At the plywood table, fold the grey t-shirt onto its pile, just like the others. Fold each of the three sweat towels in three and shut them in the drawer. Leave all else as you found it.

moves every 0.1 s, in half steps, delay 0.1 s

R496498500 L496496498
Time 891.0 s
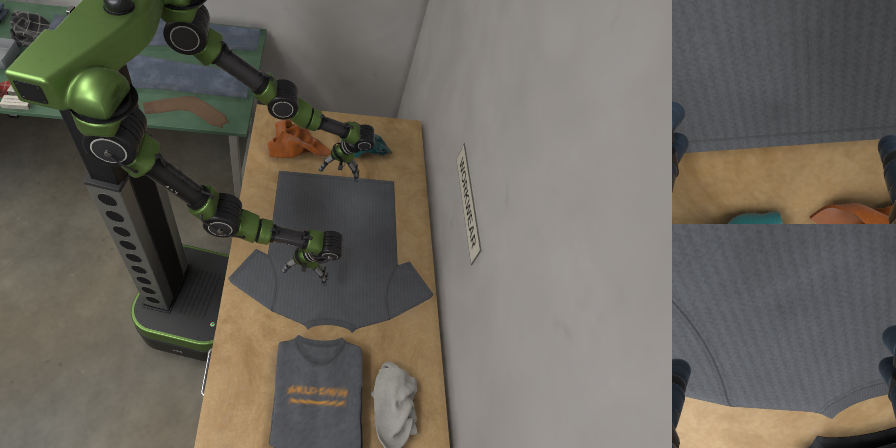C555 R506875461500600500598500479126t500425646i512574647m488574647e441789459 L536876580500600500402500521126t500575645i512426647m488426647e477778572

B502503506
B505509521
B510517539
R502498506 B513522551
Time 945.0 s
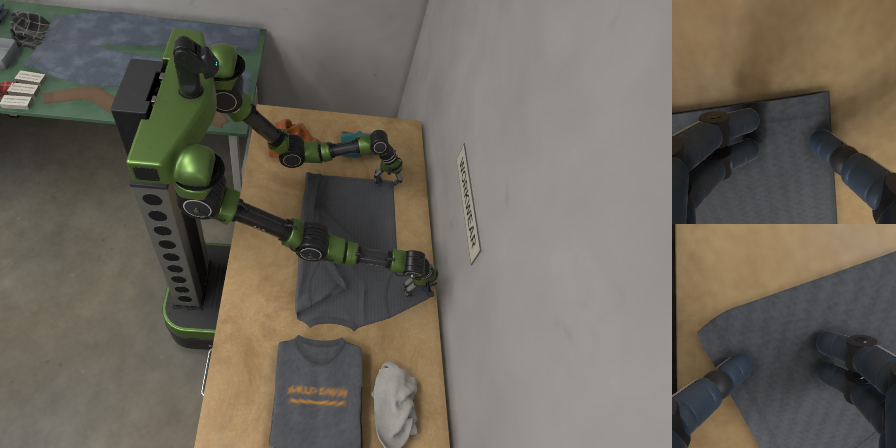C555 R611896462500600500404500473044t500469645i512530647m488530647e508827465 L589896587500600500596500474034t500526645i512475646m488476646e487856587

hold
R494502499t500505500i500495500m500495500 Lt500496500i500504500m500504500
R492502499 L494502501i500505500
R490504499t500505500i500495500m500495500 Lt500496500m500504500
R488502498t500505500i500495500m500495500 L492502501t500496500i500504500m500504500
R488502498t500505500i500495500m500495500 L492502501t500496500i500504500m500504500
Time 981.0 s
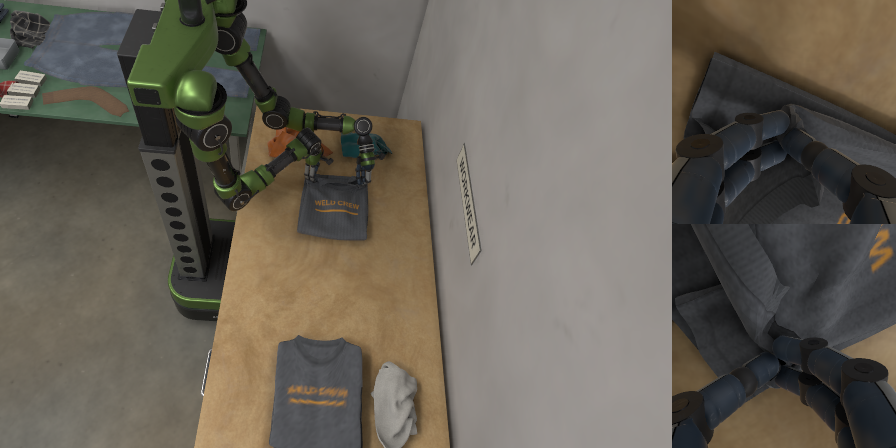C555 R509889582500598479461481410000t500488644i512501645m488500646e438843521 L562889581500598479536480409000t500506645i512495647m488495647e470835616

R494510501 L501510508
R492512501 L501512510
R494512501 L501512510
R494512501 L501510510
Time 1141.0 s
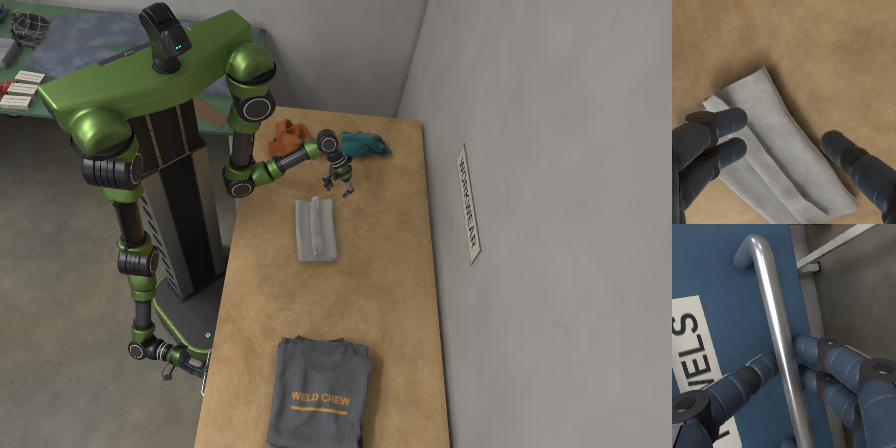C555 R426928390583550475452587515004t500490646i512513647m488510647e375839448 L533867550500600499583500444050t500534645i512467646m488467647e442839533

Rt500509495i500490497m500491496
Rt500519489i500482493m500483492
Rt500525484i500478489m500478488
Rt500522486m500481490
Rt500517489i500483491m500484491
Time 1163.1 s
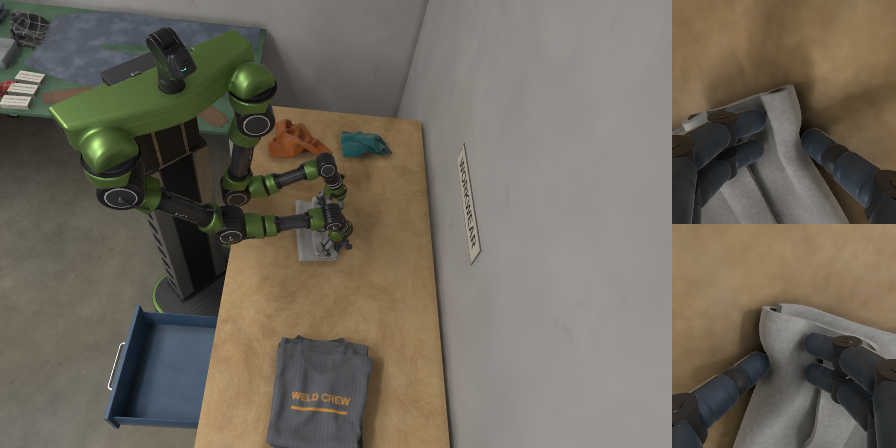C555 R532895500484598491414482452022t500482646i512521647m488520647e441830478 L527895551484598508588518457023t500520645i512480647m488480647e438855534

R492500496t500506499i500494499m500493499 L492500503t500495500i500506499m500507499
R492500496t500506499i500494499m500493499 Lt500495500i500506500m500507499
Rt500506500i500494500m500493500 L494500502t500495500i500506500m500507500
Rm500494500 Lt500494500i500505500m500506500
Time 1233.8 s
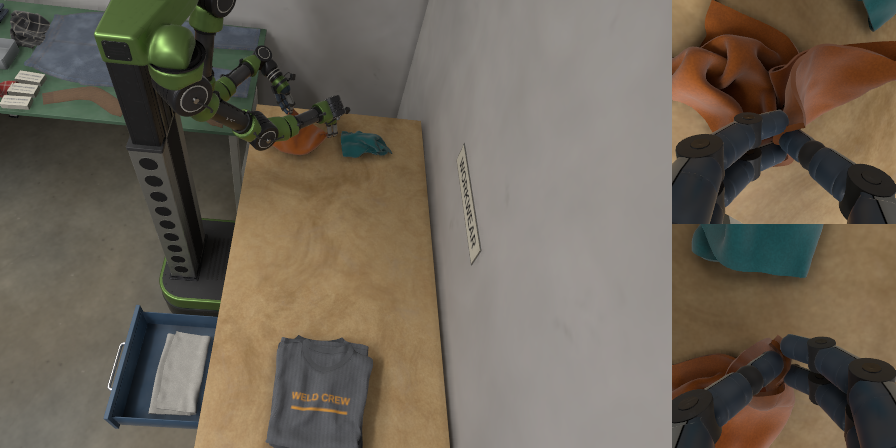C555 R526863624513599509530505405000t500491645i512506647m488506647e459793547 L483856646534592481563462432000t500505646i512494647m488495646e403808597

R504450458504528497500 L539460509517526494500
R504448458506528497500 L540458505517526492500
R504444456506528497500 L540454499517528490500
R504440454509528495500 L541450495519528491500
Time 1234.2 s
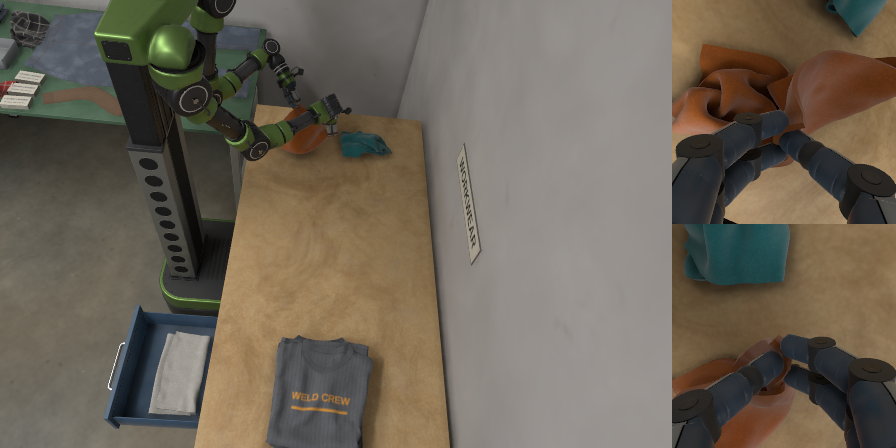C555 R527855618516598510514507401000t500491645i512506647m488506647e453799540 L489850648535593485550468420000t500505646i512494647m488496646e406810604

R509434451509530495500 L542444491522526489500
R511430447511530495500 L542440487522526485500
R513424445513530494500 L543434482522526483500
R516420442515530494500 L545428478523526479500
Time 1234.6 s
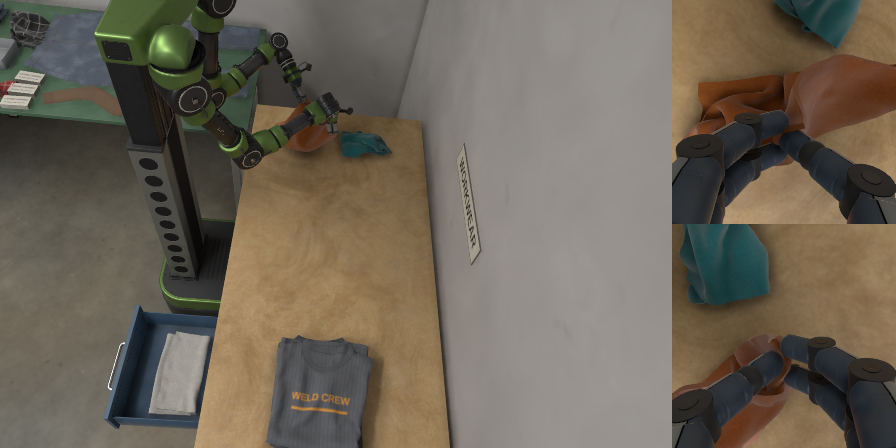C555 R528845610520597512498512401000t500491645i512506647m488506647e448803534 L496842647538592490536475410000t500505646i512494647m488496646e408811609

R518418440515530492500t500516493i500488495m500488495 L546424474523524479500
R520416438517530492500t500519491i500486493m500486493 L546424472523524477500
R523416436515530492500t500518492i500487494m500487494 L546422470523524477500
R523416436515528492500t500514493i500489495m500489495 L547424468521524477500
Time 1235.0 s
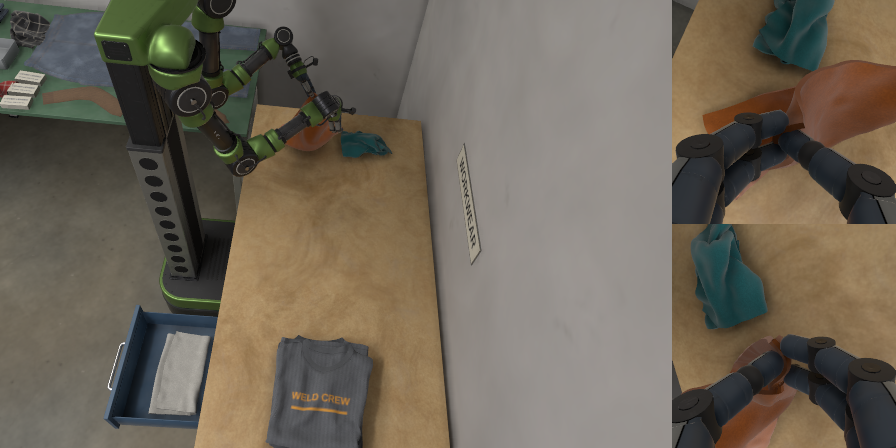C555 R532832601526595516483521404000t500491645i512506647m488506647e444805529 L504830644547588496521484403000t500505646i512494647m488496646e410811613

R522418438515528492500 L547426466519522478500
R522422438513526492500 L549428468519522480500
R522424440513526492500 L547430466517522480500
R522424440512524489500 L547430464515522480500
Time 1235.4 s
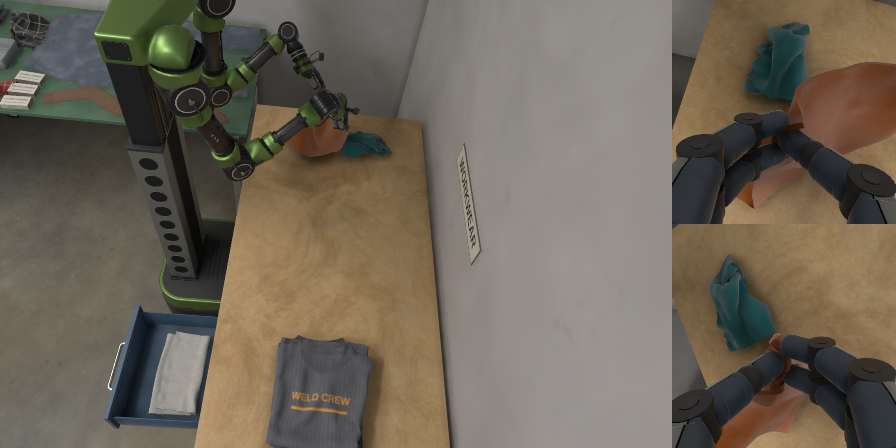C555 R536819591533592520469531410000t500491645i512506647m488506647e442807525 L512818639557582499507494400000t500505646i512495647m488496646e413812617

R524426441512524489500 L546430460515522480500
R524426439512522487500 L546428458513522480500
R524426439512522487500 L547428454513522480500
R524426439512522485500 L547430452513520480500
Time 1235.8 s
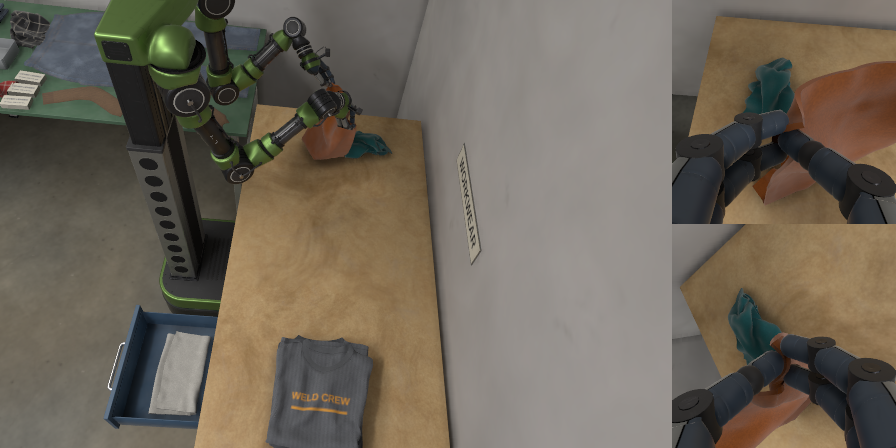C555 R540807582541589521460539417000t500491645i512506647m488506647e442807523 L521807633566576499494503400000t500505646i512494647m488496646e420812621

R526428439512522485500 L547430448513520480500
R526430439512520485500 L550432446513520482500
R528434439512520485500 L550434446513518482500
R531436438512518487500 L552438444511518481500
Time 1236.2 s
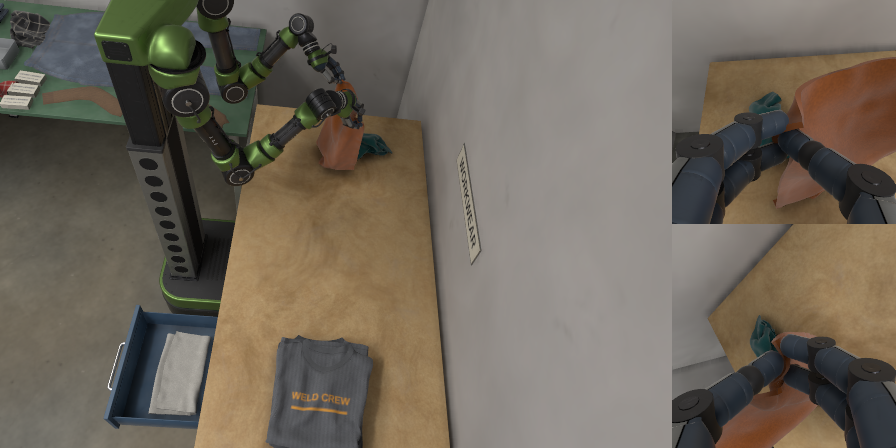C555 R545796573550584522453547425000t500491645i512506647m488506647e443807521 L529796626573568496484512402000t500505645i512495647m488496646e429811623

R533442438512518487500 L552442446511516481500
R533444438512516487500 L554446445510516483500
R534450440512516487500 L556450447510516485500
R536454440512516487500 L560454445510516485500
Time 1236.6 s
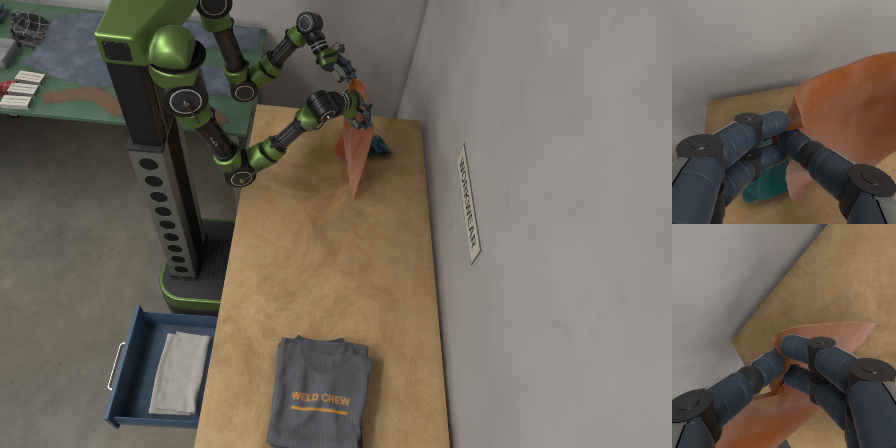C555 R551786563558579522450556434000t500492645i512506647m488506647e446807519 L538786617579561493477520405000t500505645i512495647m488496646e439810624

R538458441510516489500 L562458448510516487500
R541458439510514489500 L564458448510514487500
R543460439510514489500 L566460446510514487500
R546462440512514489500 L568462447510512487500
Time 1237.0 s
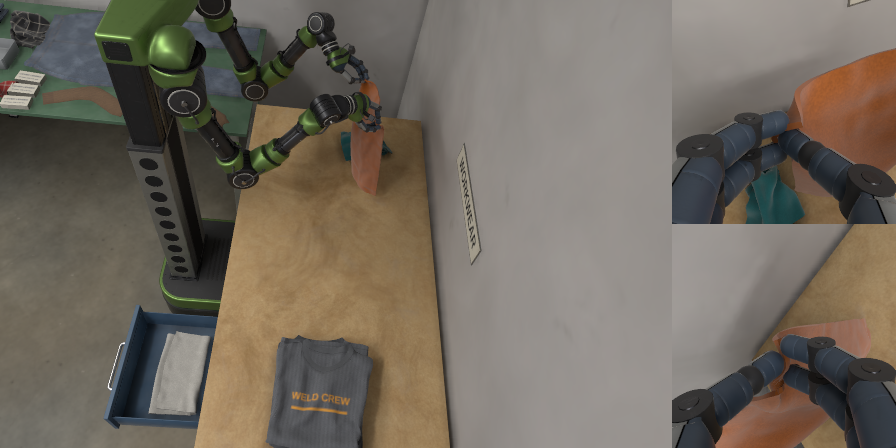C555 R558779553564574521448562441000t500492645i512506647m488506647e449806517 L549779609582556490470527408000t500505645i512495647m488496646e450807624

R549464438511512491500 L570464445508512487500
R550466440511512491500 L572466445508512489500
R553466438509512491500 L574468445508512489500
R552470440509512491500 L576470446506512489500
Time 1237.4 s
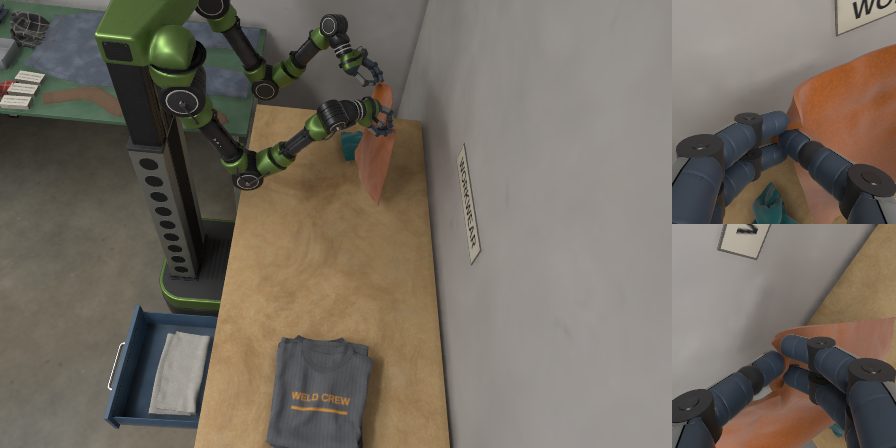C555 R566773544569569521448568449000t500492645i512506647m488506647e454804514 L560773600585551487466533412000t500505645i512495647m488496646e460802621

R552472442509510491500 L573472449505512491500
R550478446509508493500 L569476451505512491500
R545480454507508493500 L560480456
R540484459505506495500 L553484463503508494500
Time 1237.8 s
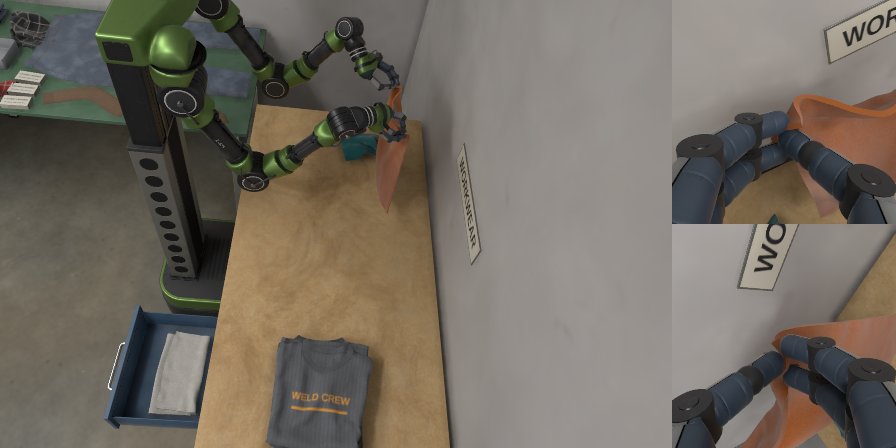C555 R575769534573565521448573456000t500492645i512506647m488506647e459801512 L573769591586547483462538416000t500505645i512495647m488496646e470797618

R531488468505506495500 L542486469
R524490473 L533490476501506496500
R517492482 L522492483
R510494487502502498500 L516494488
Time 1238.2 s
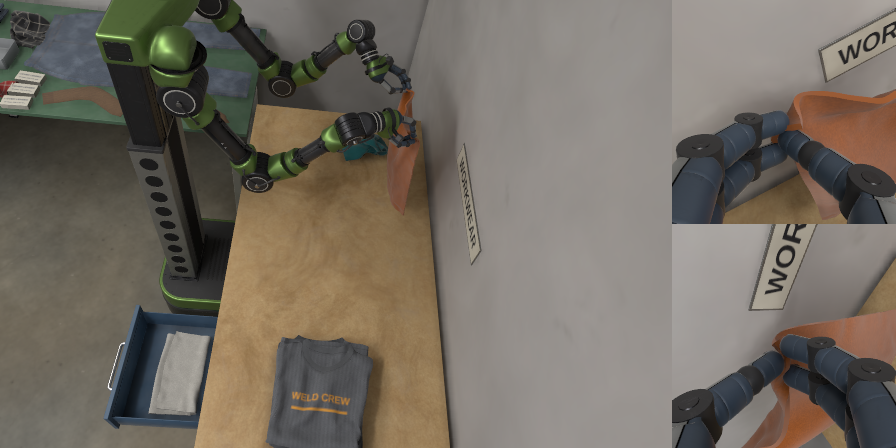C555 R581767528576562520448576460000t500492645i512506647m488506647e462799510 L581767586587546480460540418000t500505645i512495647m488496646e476793616

R505496495
hold
L498498500
hold
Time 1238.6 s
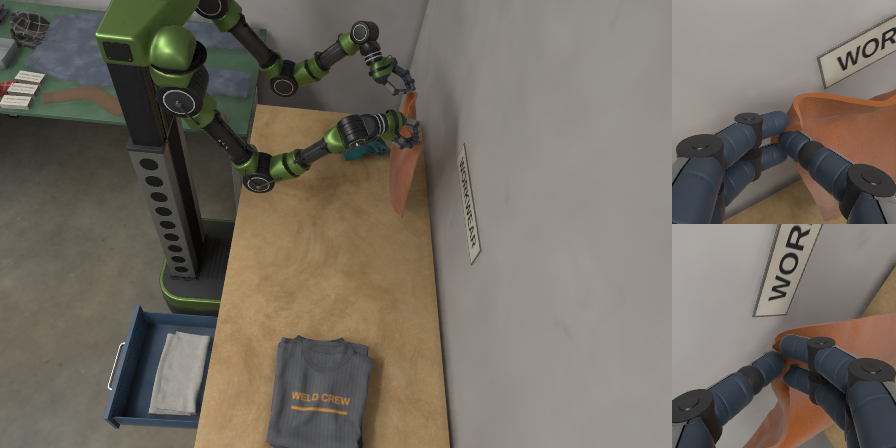C555 R583766527576562520449576461000t500492645i512506647m488506647e463799509 L584767584587545479460541418000t500505645i512495647m488496646e477791615

hold
hold
hold
R496498501 L497498504
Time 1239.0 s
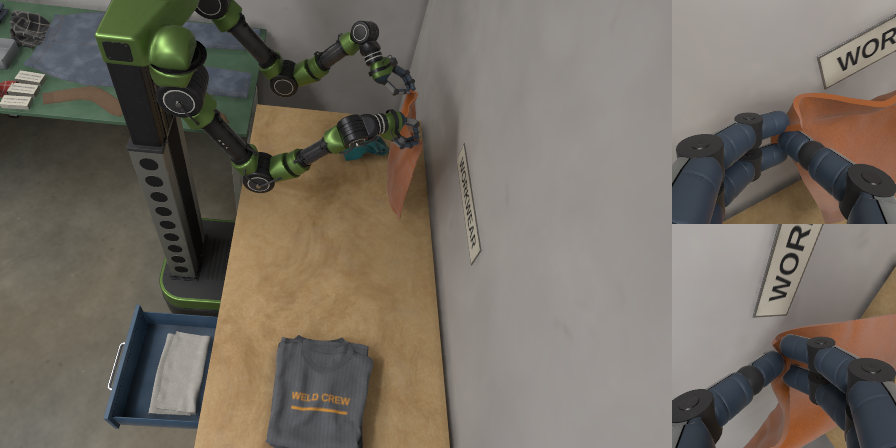C555 R583766527576562520449576461000t500492645i512506647m488506647e463799509 L584767584587545479460541418000t500505645i512495647m488496646e477791615

R496498503
hold
hold
hold
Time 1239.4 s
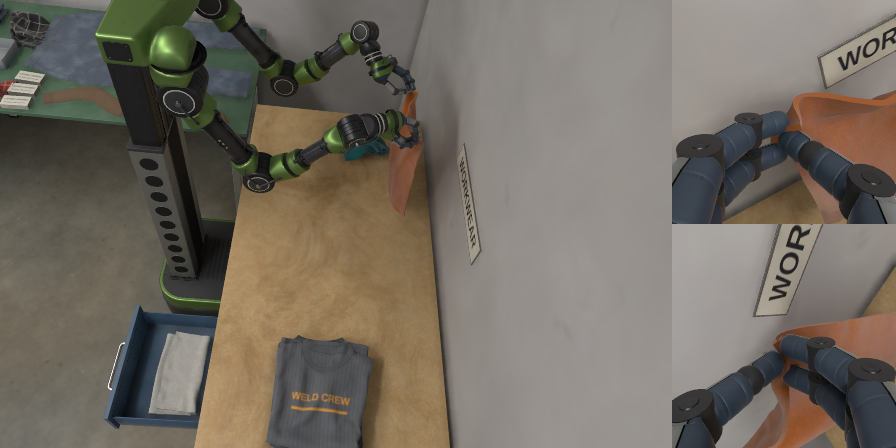C555 R583766527576562520449576461000t500492645i512506647m488506647e463799509 L584767585587545479460541418000t500505645i512495647m488496646e477791615

L496498499
hold
hold
hold
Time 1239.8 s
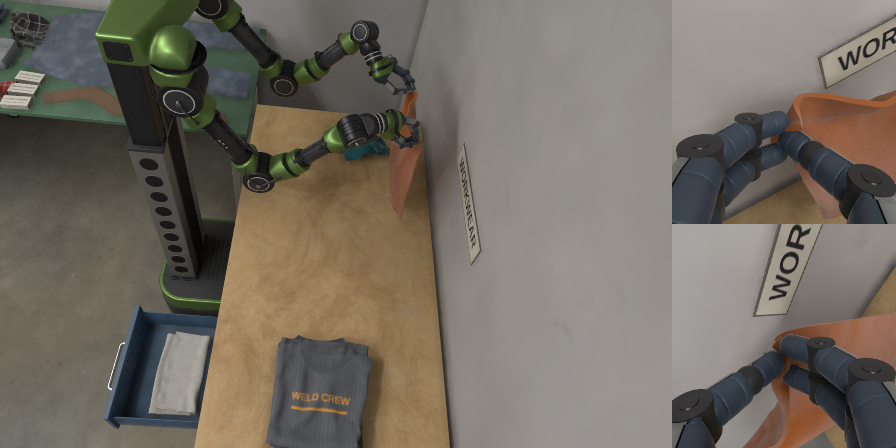C555 R583766527576562520449576461000t500492645i512506647m488506647e463799509 L584767585587545479460541418000t500505645i512495647m488496646e477791615

hold
hold
hold
hold
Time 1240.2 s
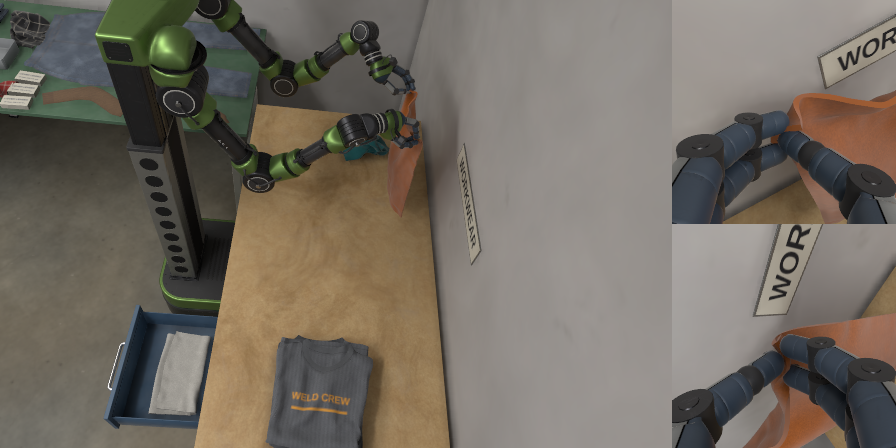C555 R583766527576562520449576461000t500492645i512506647m488506647e463799509 L584767585587545479460541418000t500505645i512495647m488496646e477791615

R498500500 L498500500
R498510500e502510498 L498510500e502510500
R498526500e502526498 L498526500e502526500
R496546499e500544500 L496546501e500544500
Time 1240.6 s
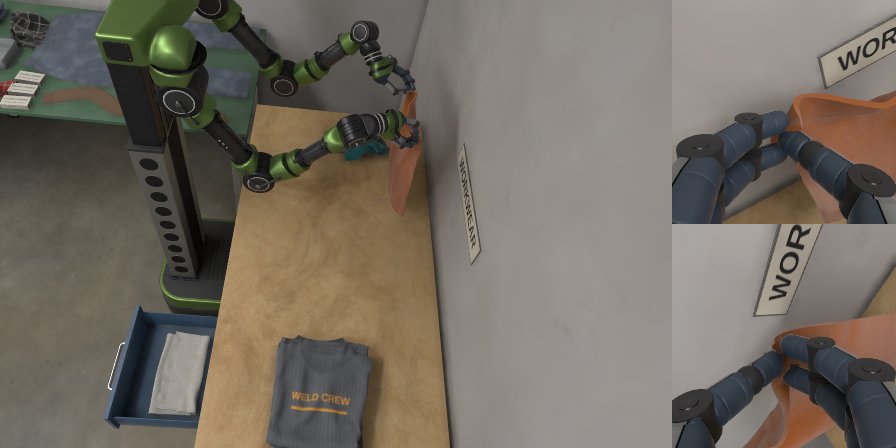C555 R583767527576562520449576461000t500492645i512506647m488506647e463799509 L584767585587545479460541418000t500505645i512495647m488496646e477792615

R498562500e498554500 L498560502e498554500
R498564500e498558500 L498564502e498558500
R498562500e498558500 L498562500e498558500
R496556501e502556500 L496556499e500556500
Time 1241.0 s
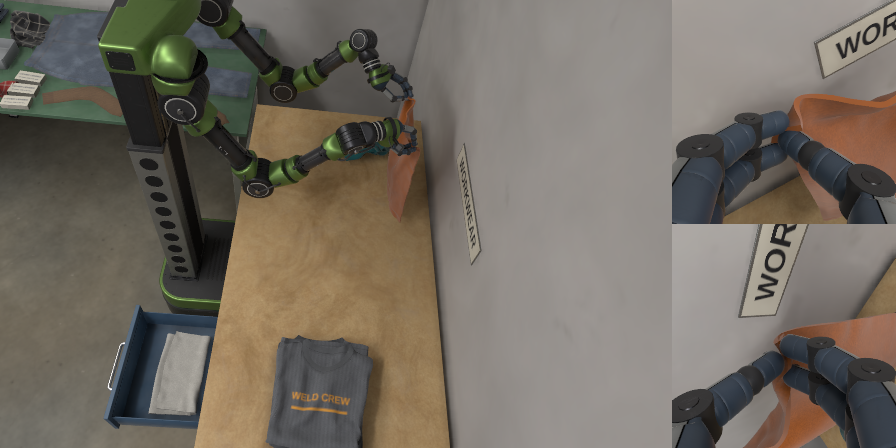C555 R583776527576562520449576461000t500492645i512506647m488506647e462807509 L584776585587545479459541418000t500505645i512495647m488496646e477800616

R496554501e502554500 L496554499e502554500
R496552501e504554499 L496552499e502552500
R496552499e504554499 L498552500e502552500
R498550500e506552499 L498550500e504552499
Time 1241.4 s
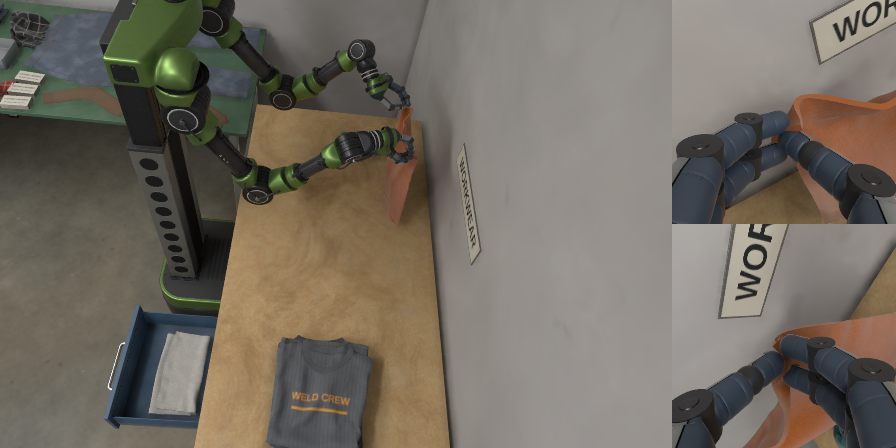C555 R583785527576562520449576461000t500492645i512506647m488506647e462816509 L584785585587545479460541418000t500505645i512495647m488496646e476809616

R498540500e510550499 L498540502e510548499
R498524500e510534499 L496524501e510532499
hold
hold
